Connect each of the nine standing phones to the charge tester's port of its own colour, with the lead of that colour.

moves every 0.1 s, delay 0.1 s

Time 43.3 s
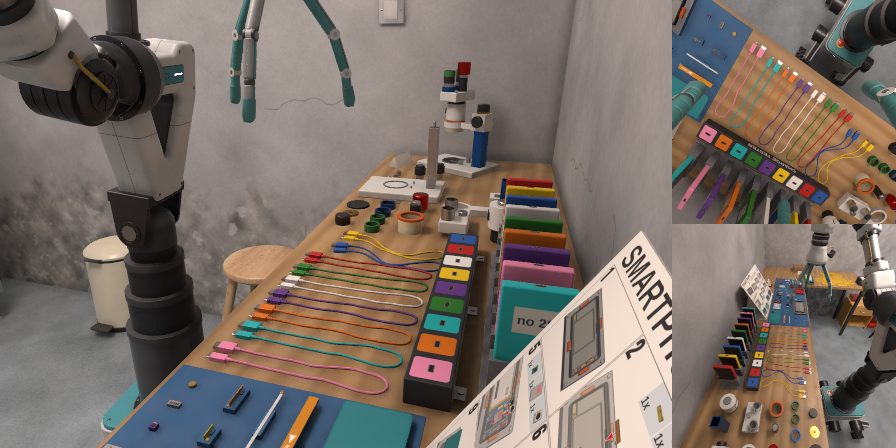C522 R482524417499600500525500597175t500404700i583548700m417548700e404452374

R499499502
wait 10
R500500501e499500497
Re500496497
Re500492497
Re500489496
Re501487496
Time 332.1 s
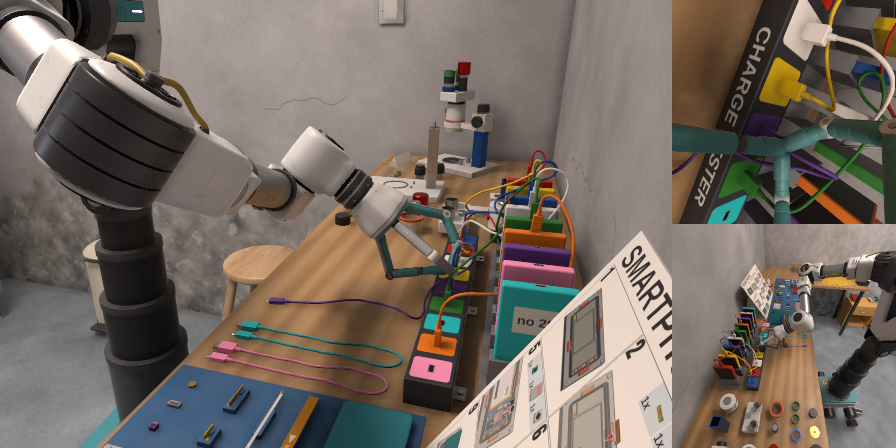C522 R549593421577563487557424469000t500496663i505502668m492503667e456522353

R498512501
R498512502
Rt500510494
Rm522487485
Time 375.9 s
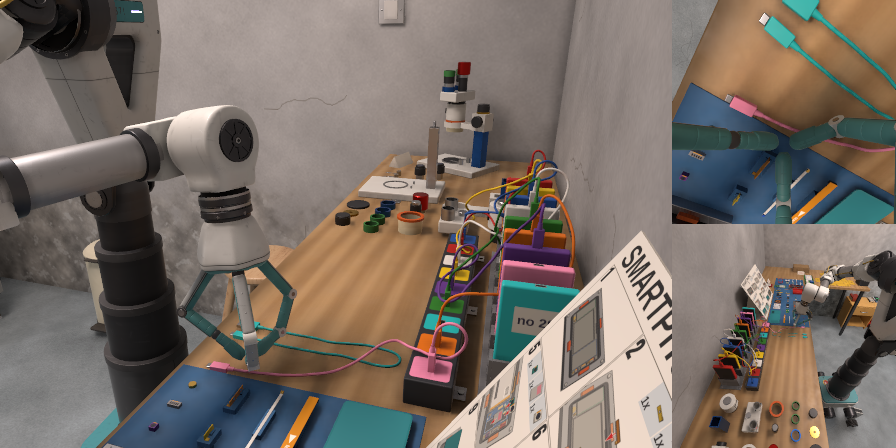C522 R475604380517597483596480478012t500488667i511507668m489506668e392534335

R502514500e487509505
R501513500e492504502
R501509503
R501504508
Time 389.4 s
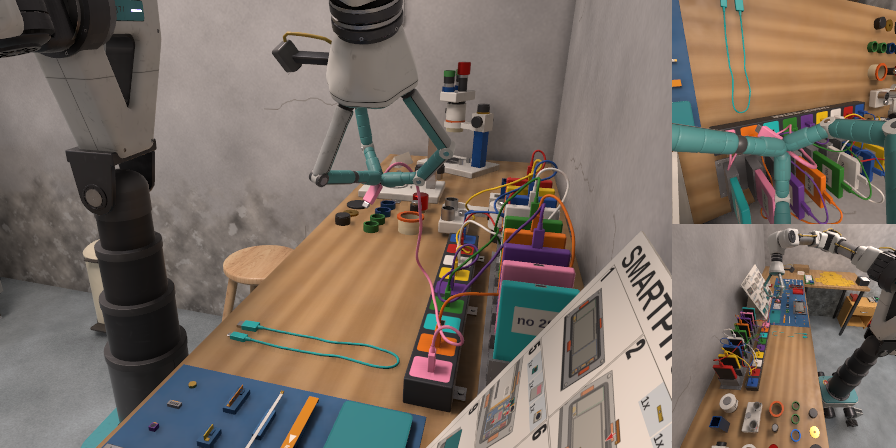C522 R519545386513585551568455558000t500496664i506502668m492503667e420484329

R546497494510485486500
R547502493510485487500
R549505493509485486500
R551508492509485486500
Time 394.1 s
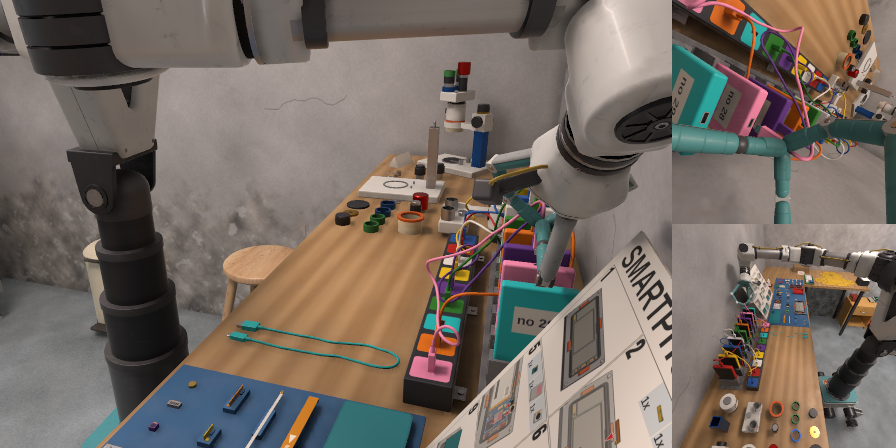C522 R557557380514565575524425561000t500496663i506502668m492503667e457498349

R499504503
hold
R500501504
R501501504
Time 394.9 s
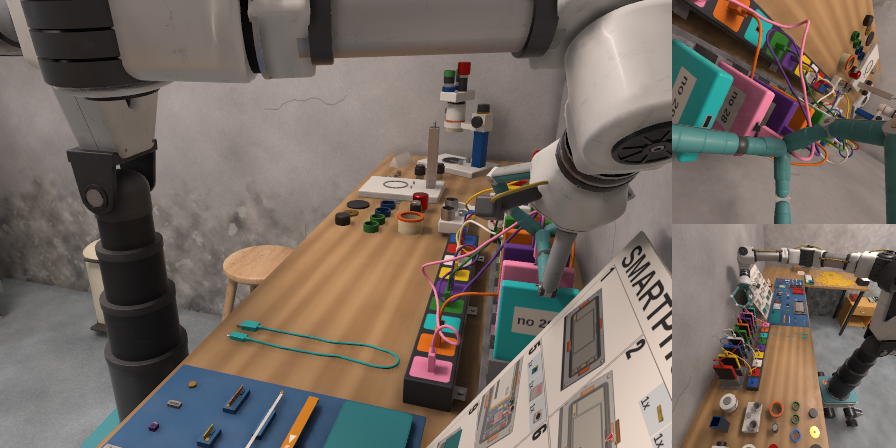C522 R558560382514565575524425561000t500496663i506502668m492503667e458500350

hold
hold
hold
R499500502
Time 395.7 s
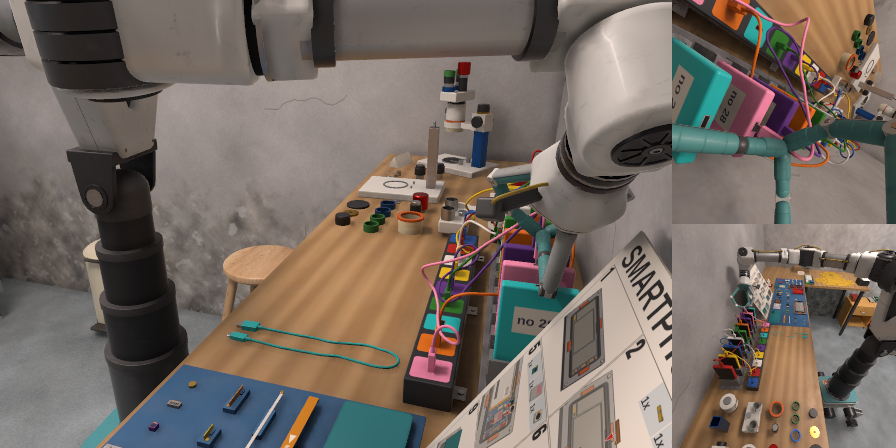C522 R558560382514565575524425561000t500496663i506502668m492503667e458500350

hold
hold
hold
hold
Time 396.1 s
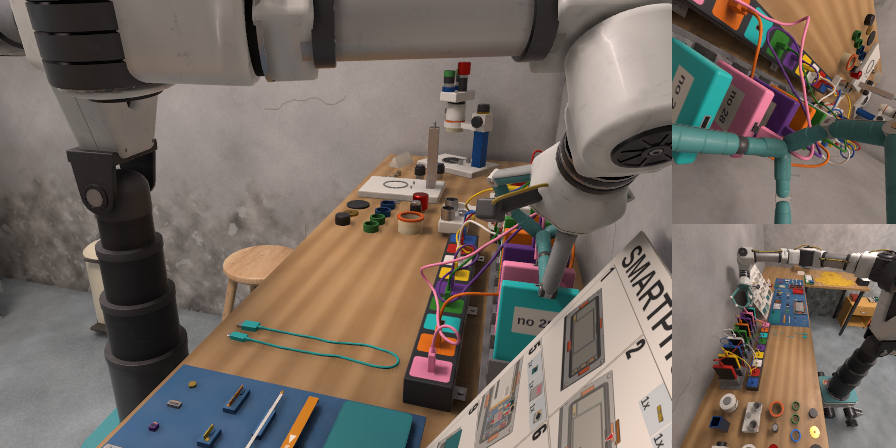C522 R558560382514565575524425561000t500496663i506502668m493503667e458500350

hold
R499501501t500505498i484492490m515493491
R498502500499500500500t500510494i479489485m520490486
R498503499498500500500i478489484m521489485
R497503498497500501500t500510494
R497503497497500501500t500510494
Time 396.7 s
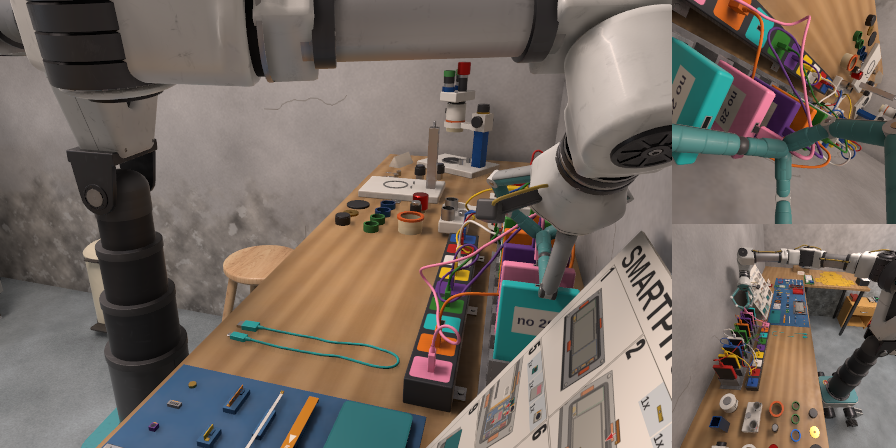C522 R558560382514566574524425562000t500498662i506502668m493503667e458500350

R497503496497500501500i477488484
R497504495
R496504495497500501500
R496505495
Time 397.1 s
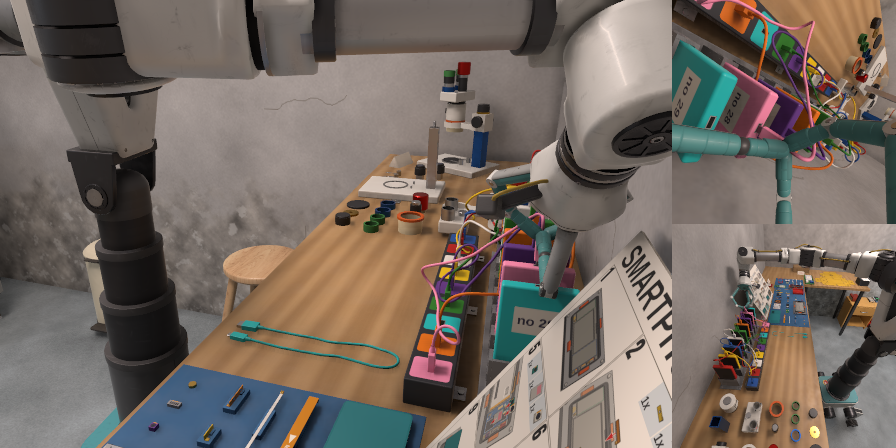C522 R558561381514569571524428565000t500498662i506503668m493504667e458499350

R496506495497500501500
R497508496e502500502
R497511497
R498513498
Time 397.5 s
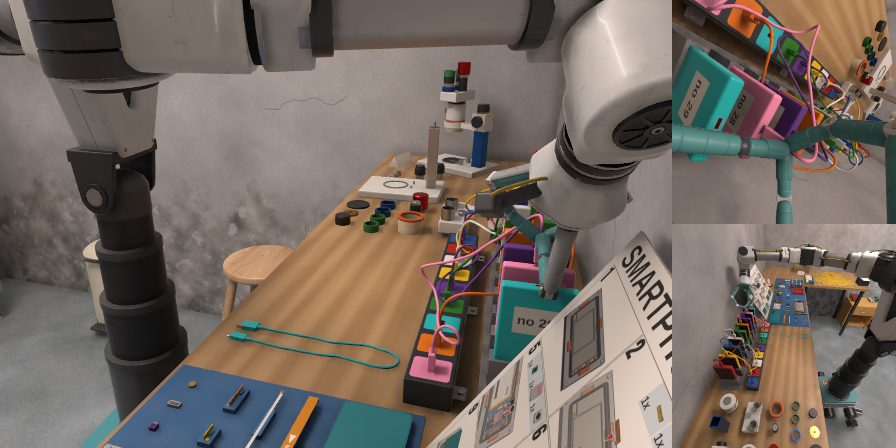C522 R557561380513570570524429567000t500499662i506504668m493504667e458498350

R498515499
hold
hold
hold
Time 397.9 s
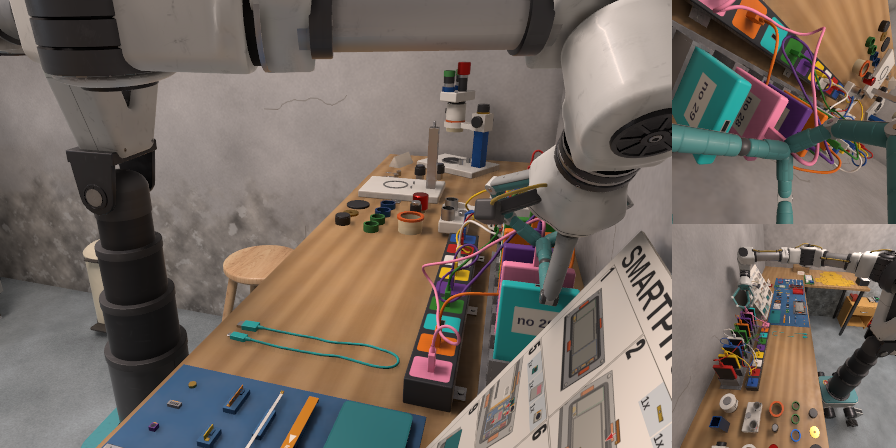C522 R557562379514570570524429567000t500499661i506504667m493505667e459499350

hold
Rm521487486
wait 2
R498504502t500507496i478486486m520487487
R498498502t500502499i486491491m513491492
R499497502t500493504i498498497m502498498
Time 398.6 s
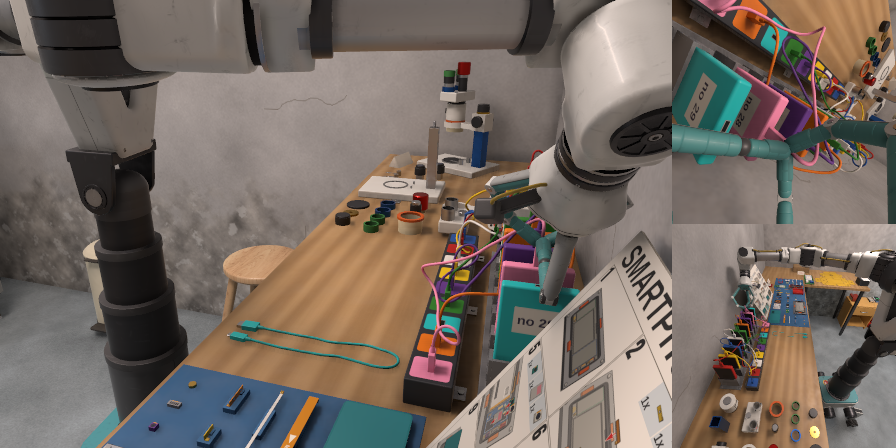C522 R557562379513571569525430567000t500499662i506504667m493504667e459498350

Rt500488506i505503500m496502501
Ri506504500m495504501
R498498502i506505501m494504501
Ri503502501m497502501
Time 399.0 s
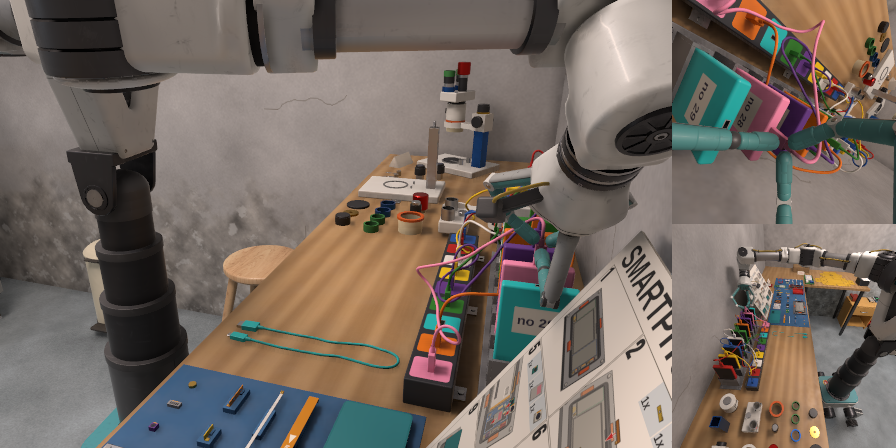C522 R557562379513571570525430567014t500487667i512507667m489507668e458498350

Ri500501500
Ri499499500m501499500
R498493498t500498500i501500500m499500500
R496483490
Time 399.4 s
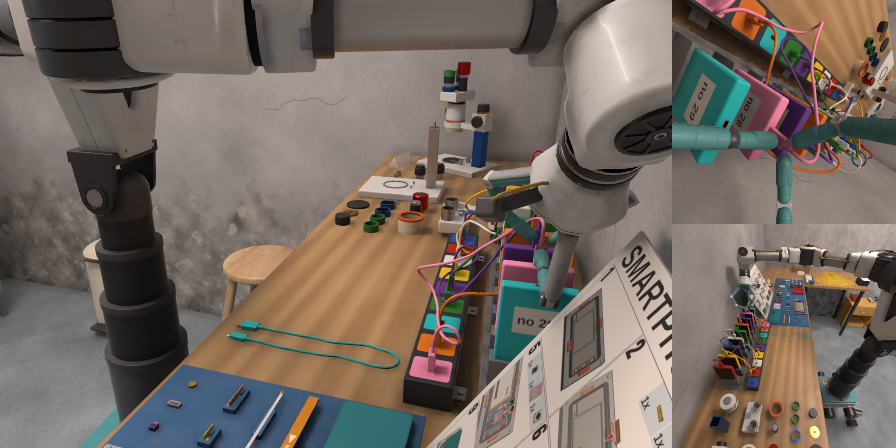C522 R557562379513570570525430567015t500486668i512507668m488507668e458498350

R492473483499502501500i501501500
R485467482497505503500e485482487
R477470489495509507500e473480479
R471478500493513510500e466479475
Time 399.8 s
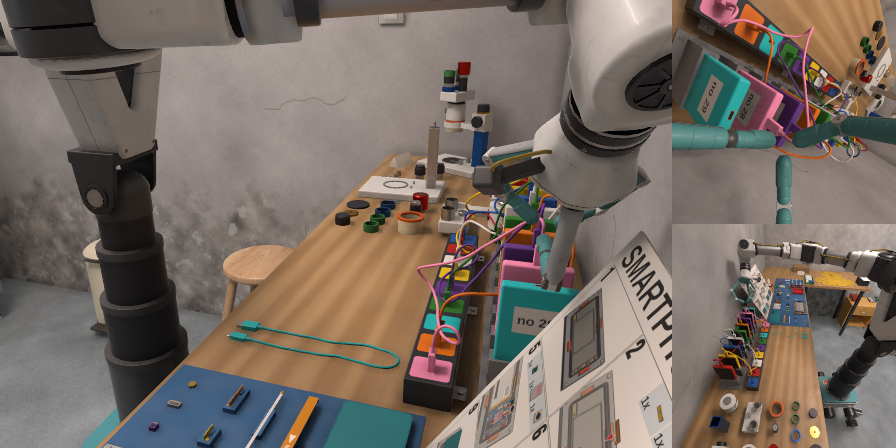C522 R552552373514574566533433567018t500485668i513508668m486508668e453493345

R467488509492515512500t500502499i498499499m502499499
R466494515492516513500t500507496i492495495m509495495
R465497517492517513500t500502499i498499499m503499498
R466498518492517513500t500507496i492495495m509495495
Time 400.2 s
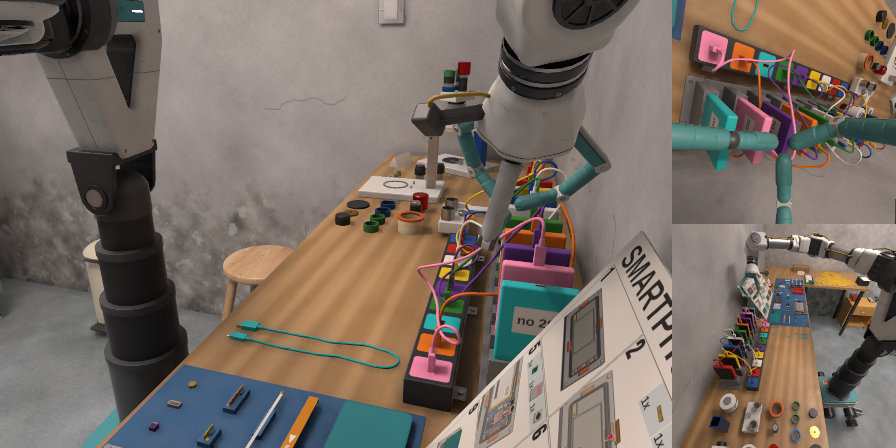C522 R542550376515581557552445565006t500490665i508505664m492504665e439487337

R466498519492517513500t500498503i503502503m497502503e475487489
R466499519492517513500e480486492
R466501519492517513500
R466503519492517513500
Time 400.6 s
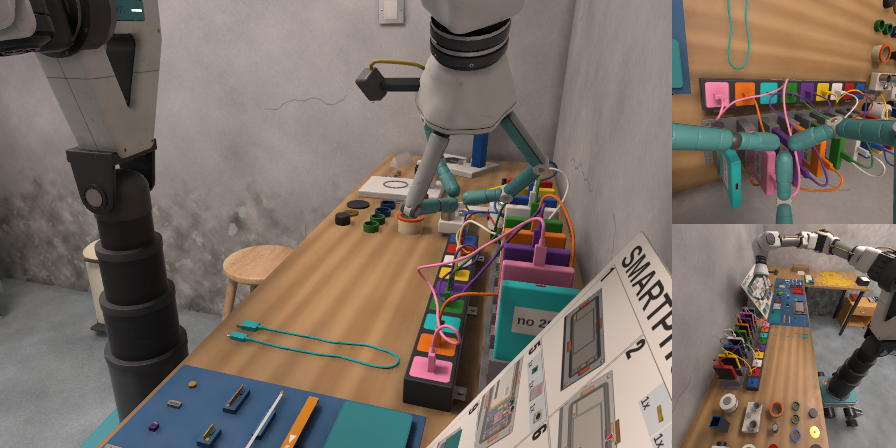C522 R531551381512588546572460557011t500488668i510506667m490506667e431482334

R466504518492517514500
R465507519491517514500
R465510519491517514500
R465512520491517513500
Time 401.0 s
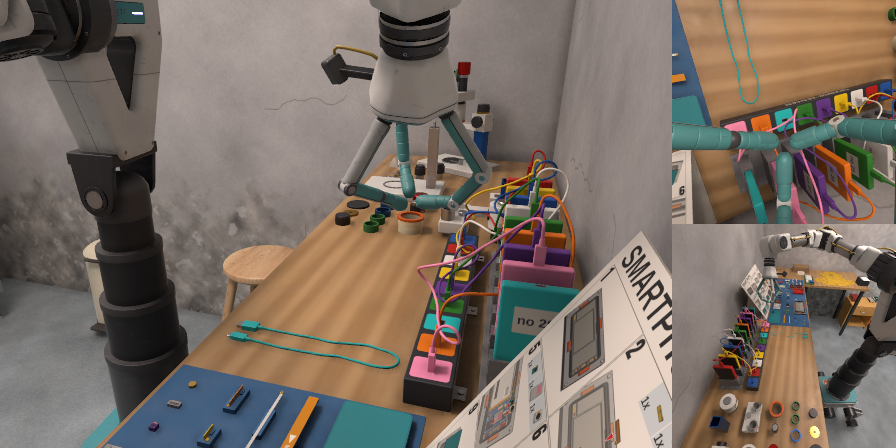C522 R519554386506594535587478544012t500488668i511507667m490506668e427480332

R465515520492517513500e498494500
R464518520492517513500
R464521520492517513500
R463526520492517514500
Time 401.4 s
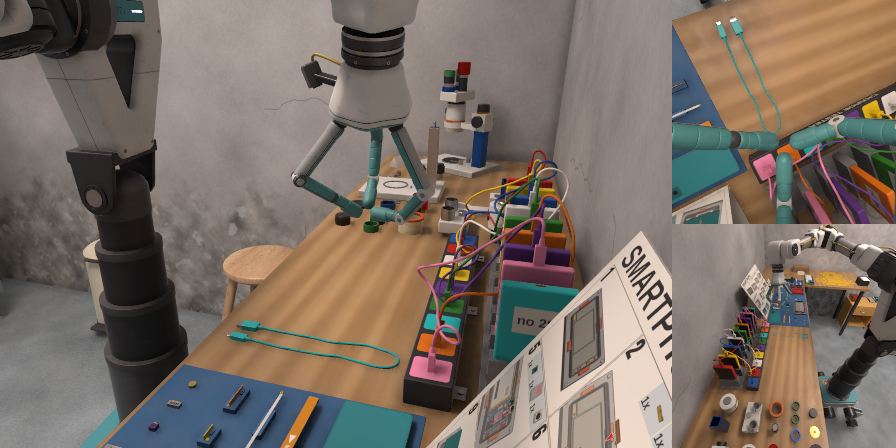C522 R504561393496597524597498524012t500488668i511507667m490506668e427478333

R463530520492517514500
R462533521492517514500
R462535521491517513500e512505504
R461537521491516513500e514505505
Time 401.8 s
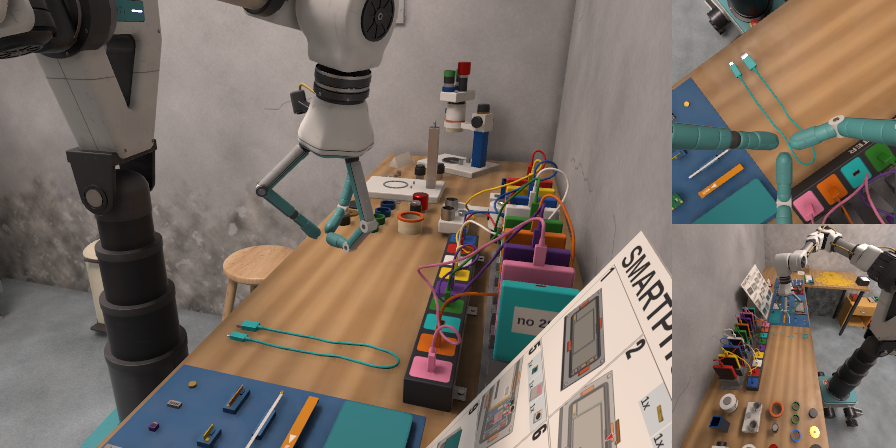C522 R493571398486597517599513506012t500488668i511507667m490506668e431479334

R461540521491516513500
R461543522492517513500
R463542520493515512500
R468540518494513509500
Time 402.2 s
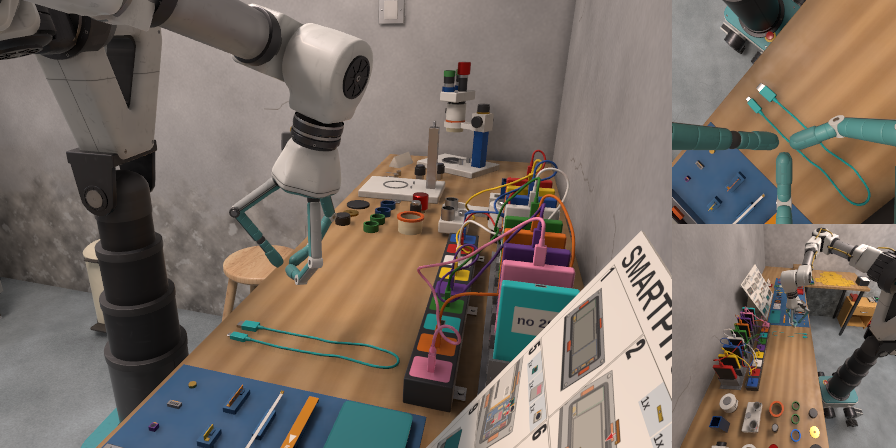C522 R479586404473596511595528485012t500488668i511507667m490506668e437483336

R474535514495509507500
R481528511497506504500
R488520507498504503500e505510502
R492512505e502506501
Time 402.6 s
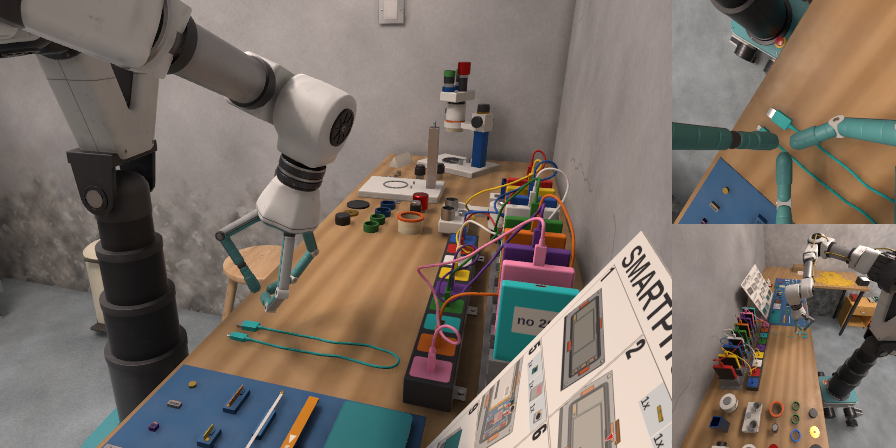C522 R471597408467594509591534475012t500488668i511507667m490506668e441488338

R496506503e500503500
Re499500499
hold
R499499501
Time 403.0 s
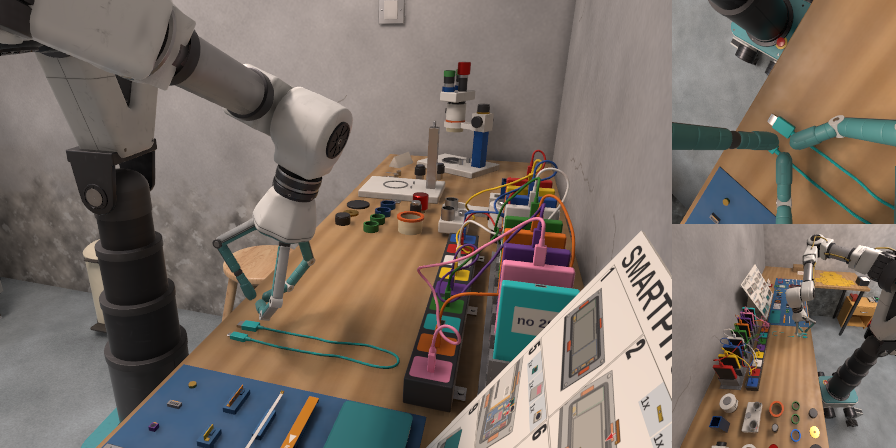C522 R470598409467594510590534474012t500488668i511507667m490506668e442488338

hold
hold
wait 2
R500500501
hold
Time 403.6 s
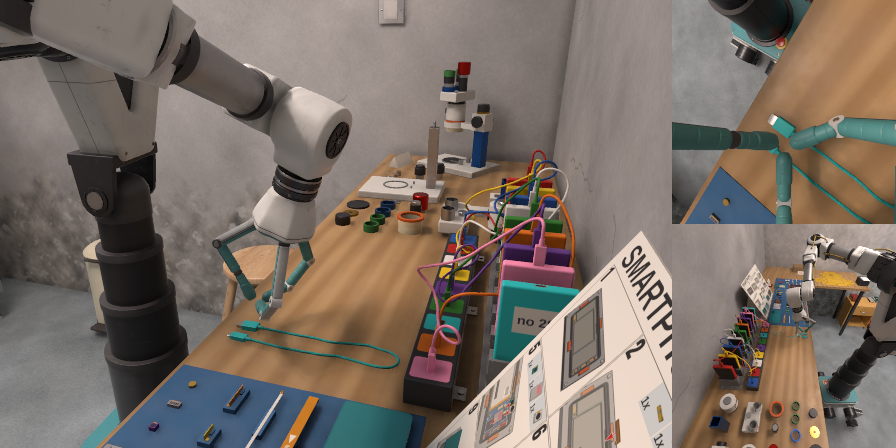C522 R470598409467594510590534475012t500488668i511507667m490506668e442488338

hold
R500499501
R500499501
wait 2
R500509501500501500500
R501519501
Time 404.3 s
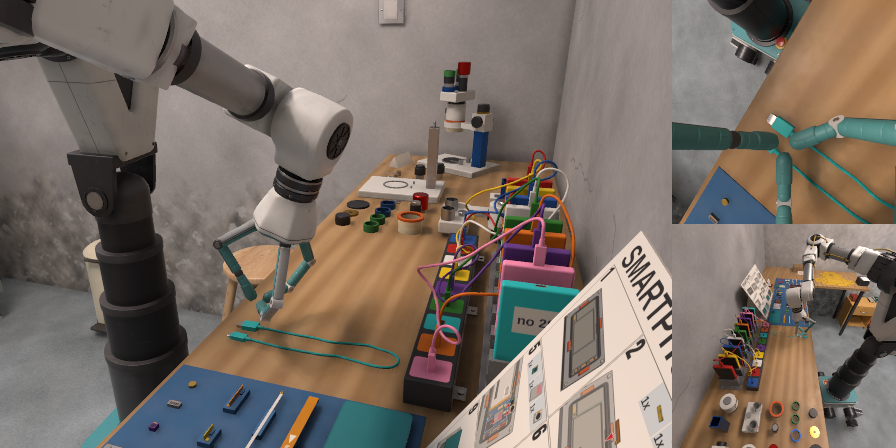C522 R470599409467594510590534474012t500488668i511507667m490506668e442489339

R501524501
R500522501
R499515501499500500500
R497509502
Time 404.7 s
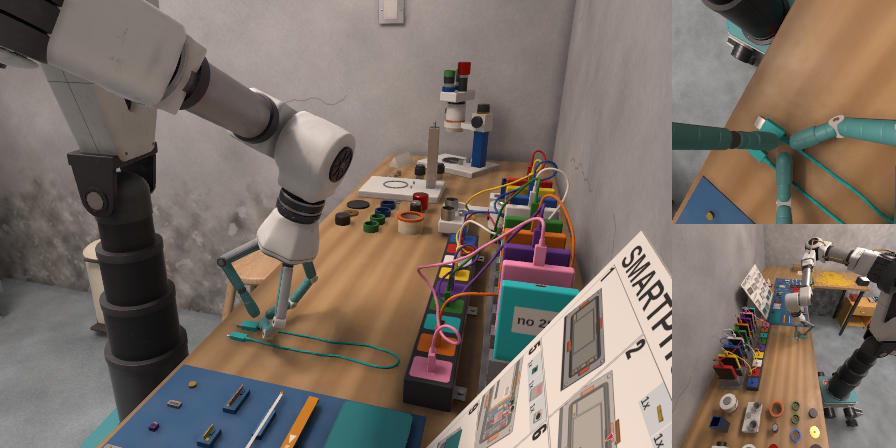C522 R470607408467594510590535474012t500488668i511507667m490506668e444493340

R497504502
R496502502
R496503502
R497506502
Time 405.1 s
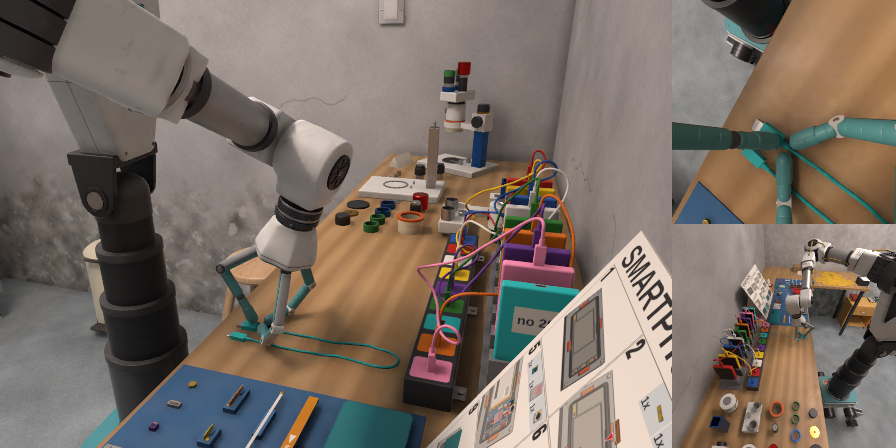C522 R470608409467594509590534474012t500488668i511507667m490506668e445494340

R499508502
R500509501
R500509501
hold
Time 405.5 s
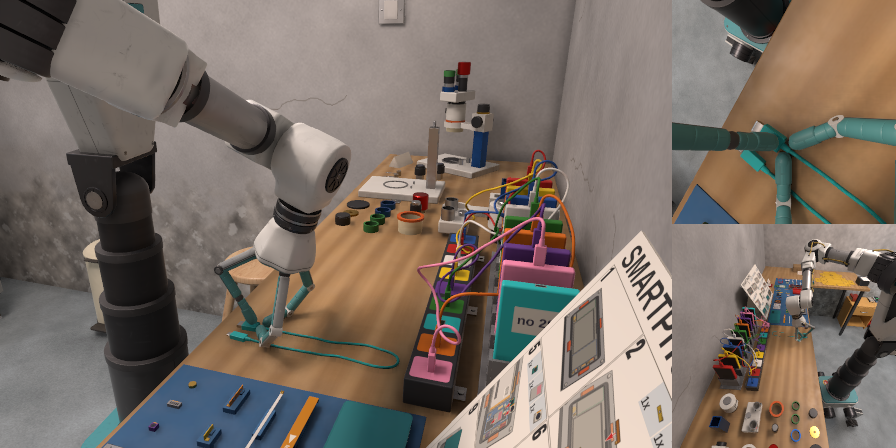C522 R470609409467594509590534474012t500487666i511506666m489505667e445495340

Rt500500503
Ri500501502
Rt500501504
Rm499502502
Rt500503502i496499501m504499501
hold
Ri496498501
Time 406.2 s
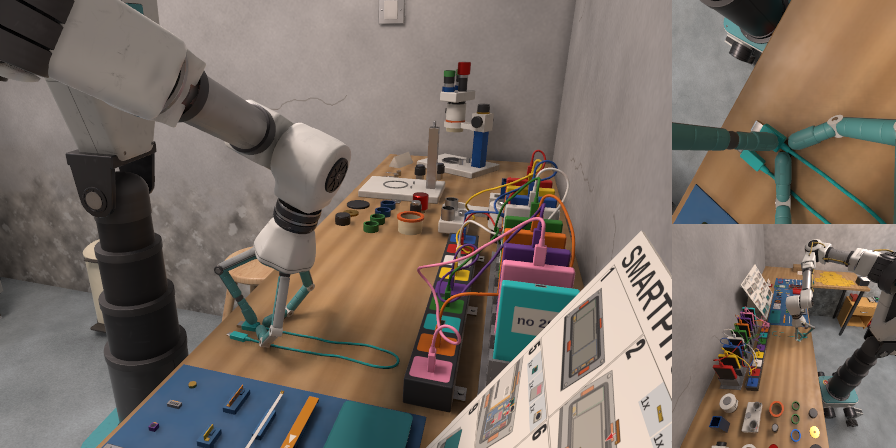C522 R470609409467594510590534474009t500487666i509505667m491505667e445495340

Ri496498501m500501501
Ri496498501
Rt500499501i500500501
Rt500500501i498499499m504499499
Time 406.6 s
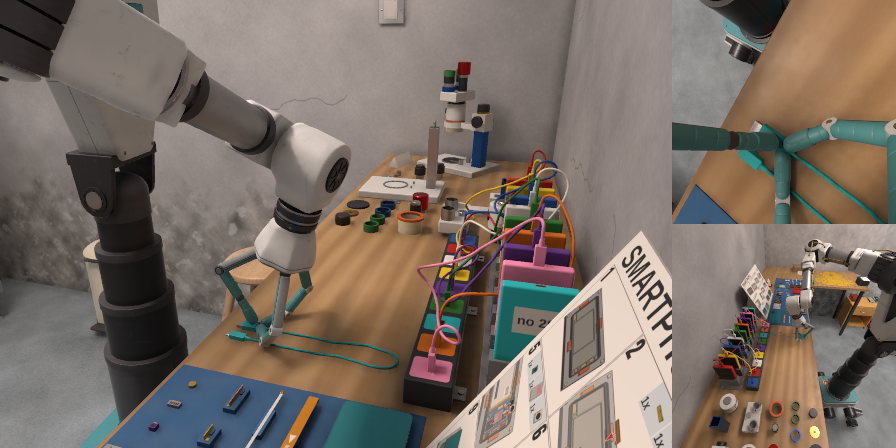C522 R470609409468594509590534474006t500487665i506502667m491503667e445495340

Rt500503500i495498497m507498497
R497505501
R497500501
R497497501t500503500
R498497501
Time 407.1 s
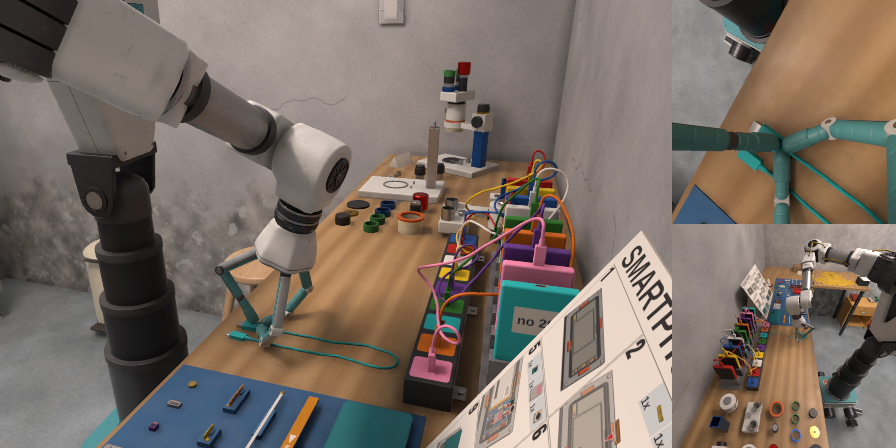C522 R470609409467594509590534473005t500489665i506503667m491503667e445495340

R498495501
R499493501t500501500i494497496m507498496e497494498
R499489501m507498497e497491498
R499486501t500501500
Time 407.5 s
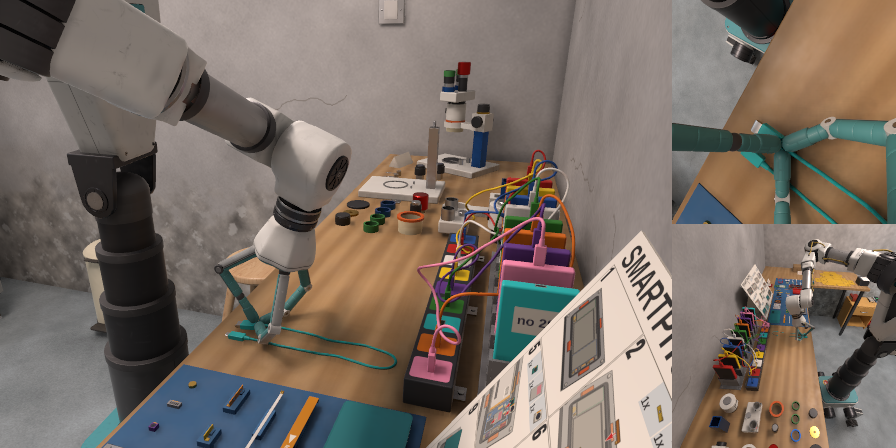C522 R469608409467594509590534473003t500490664i506502667m492503667e444493339

R499482501i493498497
R500479501
R500477501
R499476501t500501500
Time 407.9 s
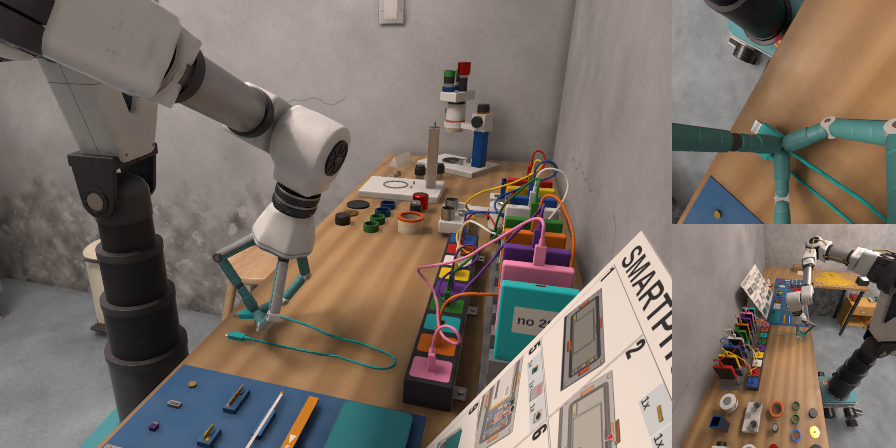C522 R470601409467594509590534474003t500491664i506502668m493502667e443490339

R499480501
hold
Rt500501500
hold
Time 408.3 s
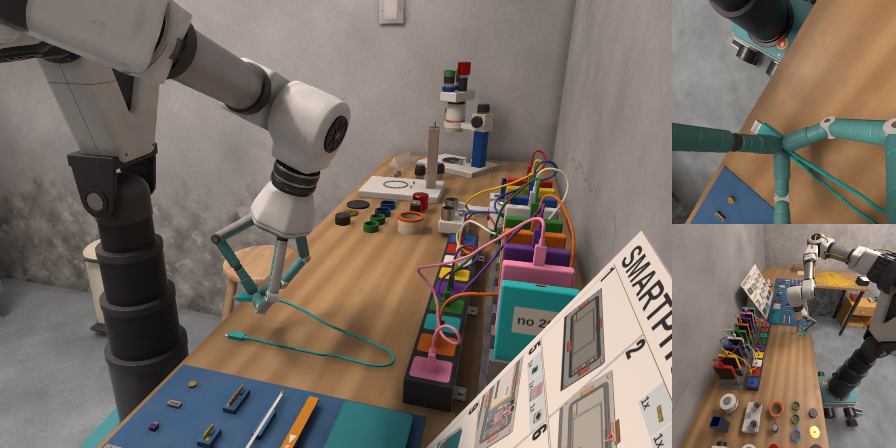C522 R469596409467594509590534474002t500491664i506502668m492502667e441488338

hold
R509491500499500495500t500503499i490496494m510496494
R520483498498501490500t500505497i487495492m513495492
R533475496496501484500
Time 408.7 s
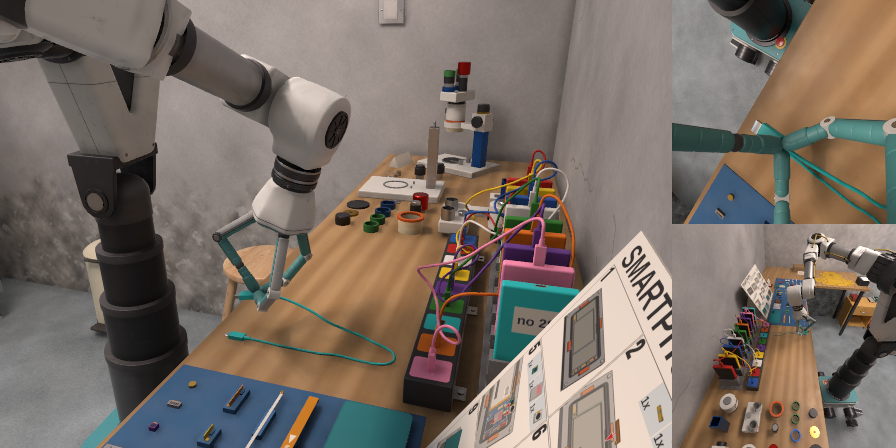C522 R473594408472595509592530473001t500493664i506501668m493502667e441486338

R540472494495501481500t500505498i487495492e489484496
R544474493494501478500
R545478493494501477500
R543484494494501476500i486495492m513495493
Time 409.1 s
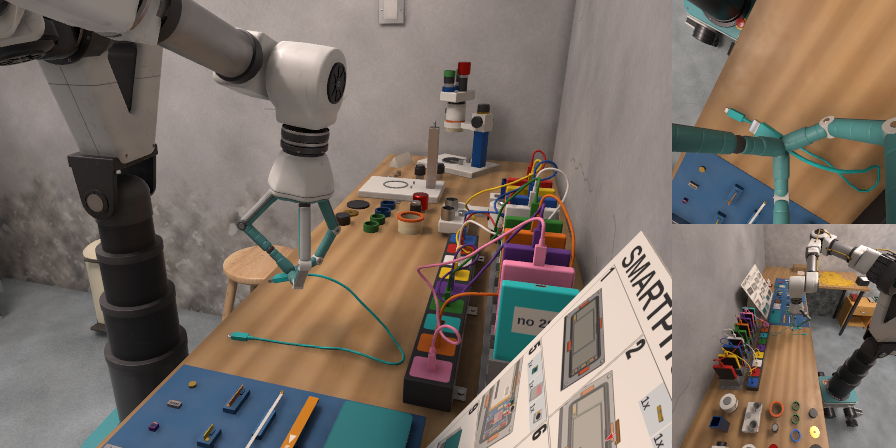C522 R489586405495600503595505471000t500495663i506501668m493501667e438482337

R542488494494501476500
R541491494494501476500
R541493494494501477500e497510497
R540495494494501476500e498512497
